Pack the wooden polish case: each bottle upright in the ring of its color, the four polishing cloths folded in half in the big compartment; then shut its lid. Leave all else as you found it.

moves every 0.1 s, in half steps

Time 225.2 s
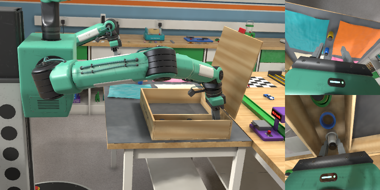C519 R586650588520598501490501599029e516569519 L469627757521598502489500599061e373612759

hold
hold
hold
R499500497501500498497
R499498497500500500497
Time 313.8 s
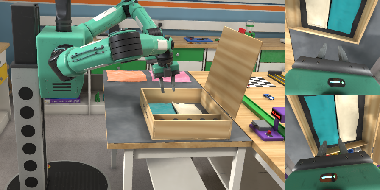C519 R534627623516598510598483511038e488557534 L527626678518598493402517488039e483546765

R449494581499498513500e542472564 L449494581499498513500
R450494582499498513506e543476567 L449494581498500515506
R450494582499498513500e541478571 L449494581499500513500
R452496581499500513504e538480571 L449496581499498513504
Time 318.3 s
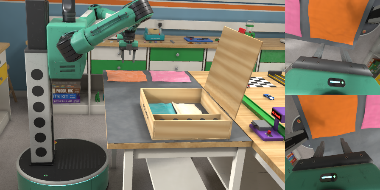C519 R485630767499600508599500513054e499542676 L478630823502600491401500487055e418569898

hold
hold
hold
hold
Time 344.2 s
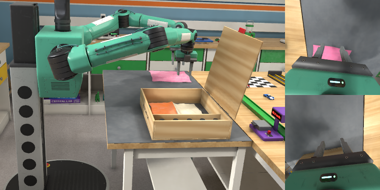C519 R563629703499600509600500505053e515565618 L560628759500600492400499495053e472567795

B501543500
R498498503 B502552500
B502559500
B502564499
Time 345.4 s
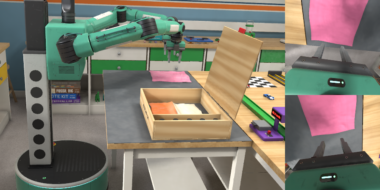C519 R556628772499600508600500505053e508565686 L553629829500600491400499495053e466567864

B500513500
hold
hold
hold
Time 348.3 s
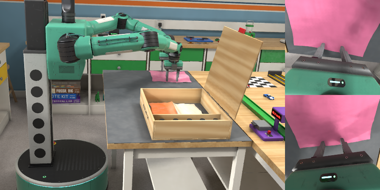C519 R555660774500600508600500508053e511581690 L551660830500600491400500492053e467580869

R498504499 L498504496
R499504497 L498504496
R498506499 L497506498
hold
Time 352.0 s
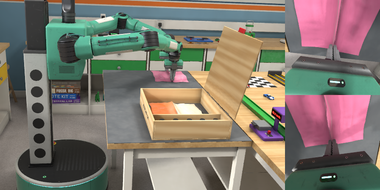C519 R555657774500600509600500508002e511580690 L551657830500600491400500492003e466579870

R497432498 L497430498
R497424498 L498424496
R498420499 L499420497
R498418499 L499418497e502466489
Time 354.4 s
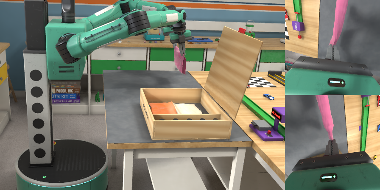C519 R562606718523597511597476510002e495552636 L557606773525597494403524490003e476551842

R510498421501500491500e478514441 L507498422501500491500
R509498423501500491500e474512444 L507498422501500491500
R509498423500498493500 L507498422501498491500
R509496425500500493500 L508498424500498493500
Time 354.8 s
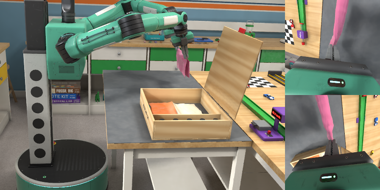C519 R565606701528595512595470511002e489555623 L558606756530595495405529490003e481549830

R509498433500500493500 L507498433500500493500e516496444
R506498445502500494500 L505498447500500493500
R502498459500500496500 L501496461
R501498472 L500498474500500496500
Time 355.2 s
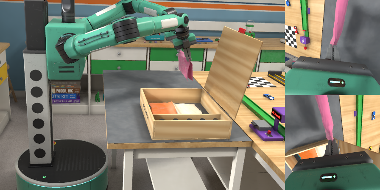C519 R566606689532594513594466510003e484558615 L560606744534594495406533490003e483547820

R500498488 L499498487499500497500
R499498497 L499498497
hold
hold
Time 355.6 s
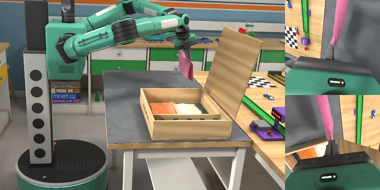C519 R567606687532594513594466510003e483558614 L560606742535594495407534489003e484548819

hold
hold
R497498505 L497498505
R496496507 L496498507
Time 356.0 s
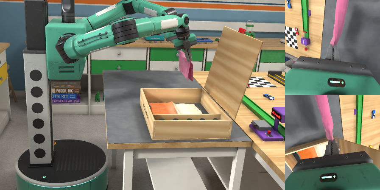C519 R567606687532594513594466510003e483558614 L560606742535594495407534490003e484547819

hold
hold
R497498501501498498500
hold
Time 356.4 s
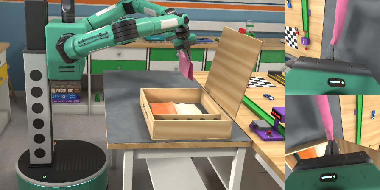C519 R566606688532594513593466511003e483558614 L560606743535594495407534489003e483547819

hold
B500495500
B500486500
B499474500
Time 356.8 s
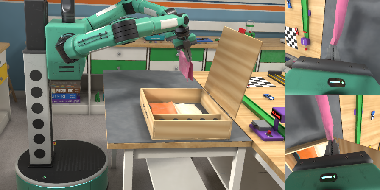C519 R567605686533594513593466511003e484558611 L560606741535594495407534489003e484547817

B499463500
B499453499
B499445499
B498439500
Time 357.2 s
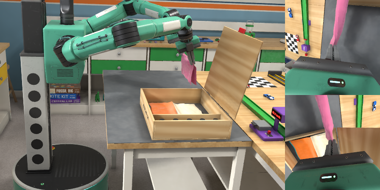C519 R568606667533594513593466511003e485558592 L562606722535594495407534490003e486547798

B498434500
R497498501 B498432499
B499432499
B499435499
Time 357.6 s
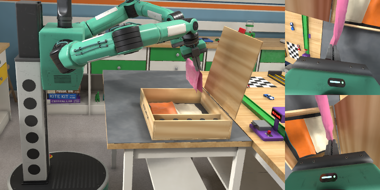C519 R571606638533594514593466511003e488558564 L565606693535594495407534490003e489547770

B499439500
B498445500
B498453500
B499463499
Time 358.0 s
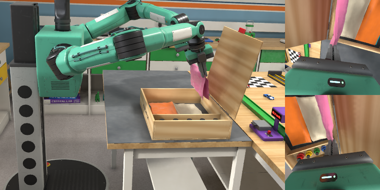C519 R573606614533594514593466511003e490558541 L567606669535594495407534490003e491547747

B500474499
B500486500
hold
hold
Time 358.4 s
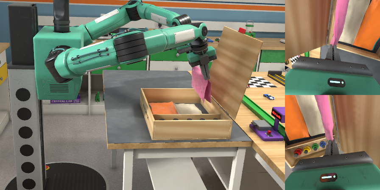C519 R574606607533594514593466511003e491558534 L568606662535594495407534490003e492547739

hold
hold
hold
hold
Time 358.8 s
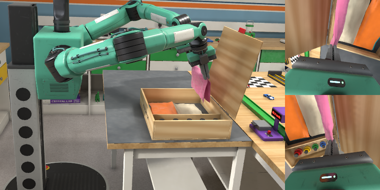C519 R574606607533594514593466511003e491558534 L568606662535594495407534490003e492547739

hold
hold
hold
hold
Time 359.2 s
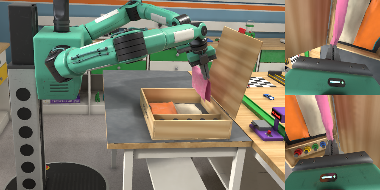C519 R574606607533594513593466511003e491558534 L568606662535594495407534490003e492547739

hold
R497498501
hold
hold
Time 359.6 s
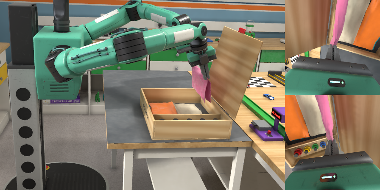C519 R574606607533594513593466511003e491558534 L568606662535594495407534490003e492547739

hold
hold
hold
hold
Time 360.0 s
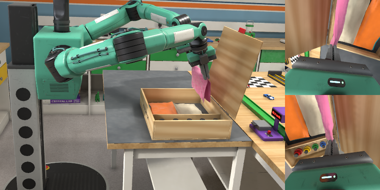C519 R574606607533594513593466511003e491558534 L568606662535594495407534490003e492547739

hold
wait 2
R502504504 L501504503
R506510506498500499500 L506512506501498498500
R511520512 L511522509499498497500
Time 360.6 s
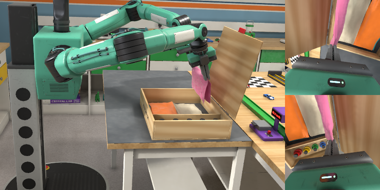C519 R575607608533594513593466511003e491559534 L569607663535594495407534489003e492548739

R515526514499500497500 L515528514500500496500
R521534516500500496500 L518536516500500496500
R524540515500500496500 L521540516
R522540514500500496500 L519538514499498497500
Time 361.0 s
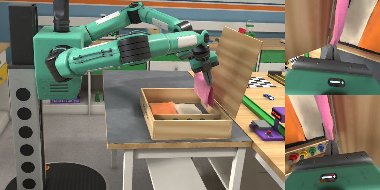C519 R579615610534593513593464511003e495561537 L573614665537593496408536489003e494552740

R519536512 L519536512
R515530507 L516532508499500497500
R514528504 L513530506
R511526505 L510528504501500498500
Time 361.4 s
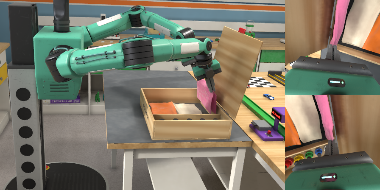C519 R583622612535593513592463511003e498565539 L577622667538592495408537489003e496557740

R505526503 L505526503
R494524501 L494524501500500500500
R484520499e499504497 L484522499
R475516498 L475516498499500502500
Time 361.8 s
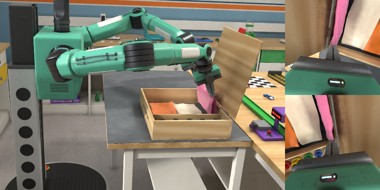C519 R583628612535593513592463511003e498567539 L576628667538592496408537489003e497559740

R471514498499500502500 L471514498
R469514497 L471514498501500503500
R469516497500500504500 L471518498500500504500
R471516498500500504500 L469518497500500504500
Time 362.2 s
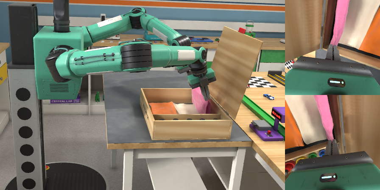C519 R577631611534593513593465511003e496567536 L571632666536593496407535489003e496559742

R471518498500500504500 L468518499500500504500e499498502
R471518498500500504500 L471518498500500504500e499500502
R472520496500498504500 L471518498500500504500
R473522497500498504500 L471522498500500504500
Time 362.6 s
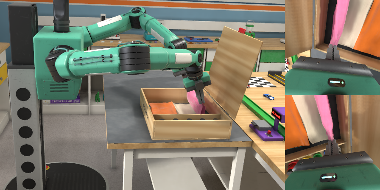C519 R571636610531594513594468511003e495569533 L565636665533594495406532489003e496559743

R472522499500500504500 L472522499500500504500
R472520499500500504500 L475522498498500503500
R473522497498500503500 L475522498498500503500
R475522498498500503500 L475522498500500504500
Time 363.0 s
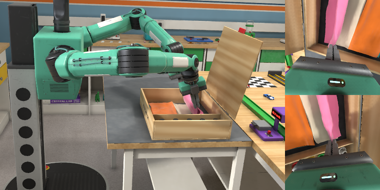C519 R566641610528595512595471512002e494571531 L559641665530595495405529488003e496560744

R475524498500500504500e499504497 L475524498500500504500
R475524498500500504500 L475524498500500504500
R475524498 L475526498
R477524499499500502500 L475526498
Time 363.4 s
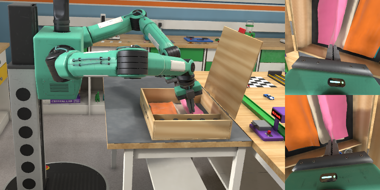C519 R561647609525596512596473512002e493572530 L555646664527596495404527488003e497562744

R479524499 L477524499499500502500
R479522499 L481520500
R484518499 L484518499
R488512500 L487514499
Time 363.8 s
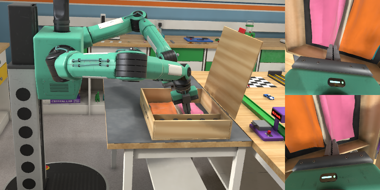C519 R558651609525596512596474512002e492574529 L551651664527596494404526488003e497564745

R490508501 L490510501
hold
hold
L497498501
hold
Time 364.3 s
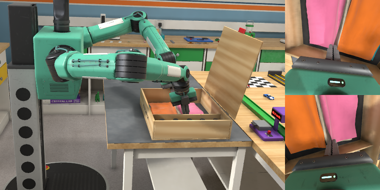C519 R556653609525596512596474512002e492574528 L550653664527596494404526488003e497564745

R497498501500500500520 L497498501500500500520
hold
hold
hold
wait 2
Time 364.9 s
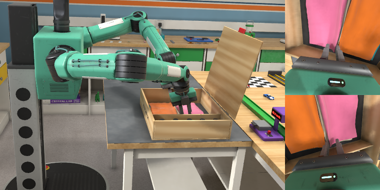C519 R556653609524596512596474512022e492574528 L550653663526596494404526488023e497564745

R493494500 L493496500
R487492499 L486494500
R479490499 L479490499
R475490498 L475488498
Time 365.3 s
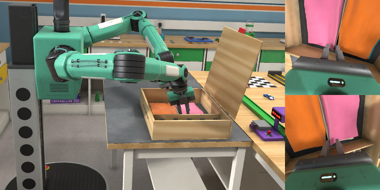C519 R554652608525596512596474512022e491574527 L547652663527596494404526488023e497563745

R471488498 L471488498
R469484497 L469486497
R475472498e488486493 L475472498e491476499
R481458500 L481456500e489472502
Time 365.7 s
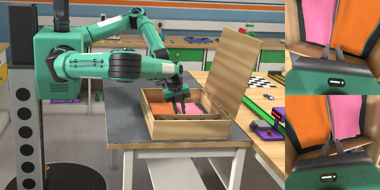C519 R548647607525596512596474512022e488573524 L542647662527596494404526488023e495559746

R484440499 L484440499
R484428499500500500503 L483430501
R489424502498500499500 L483420508501500503500
R496426507498500496500 L481416519
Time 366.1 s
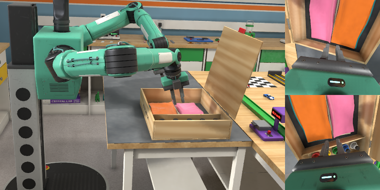C519 R546633607525596511596473512025e484568523 L538632663526597495404525488023e492552748

R500428514e500468512 L473424535501500506500
R503430521498502496504 L465436551503498507500
R505432527498502496500 L458450563500498507500
R506434532499500494500 L453460567500500507500e458484563
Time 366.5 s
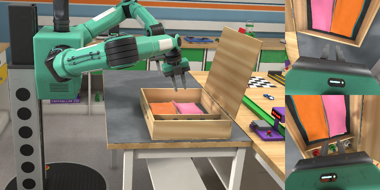C519 R547619612528595510595471511029e485561526 L531620674522598495403521488023e484546758

R508438540 L451470571501500506500e455486564
R508442543498500496504 L449478574503500507500e455494564
R510446549499502494500 L448486576502500508500e453502567
R509448553499502494503 L448490576500500507500e451506566
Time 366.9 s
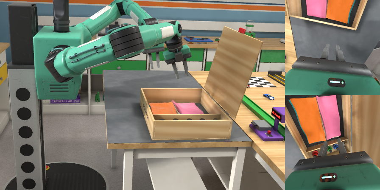C519 R550607621531594509594468511036e488554533 L521616689517598496402517488023e474544773

R510454556 L448492576501500506500
R510456559499500497500 L448494576503498507500
R512462560499500494500 L448498576503498507500
R512464560499500494504e520470558 L448500576502500508500
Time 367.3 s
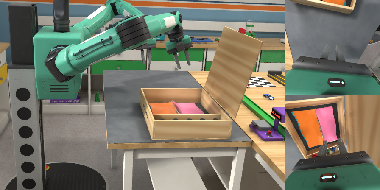C519 R553599633534594508593465511040e493548544 L510615706513599498402513488023e462547787

R511466561499500494500 L448502576
R513466562499500494503 L448502576501500506500e434524555
R512470564 L447504573503500507500e434524553
R513472565500502496500 L447504573502500508500e433532550
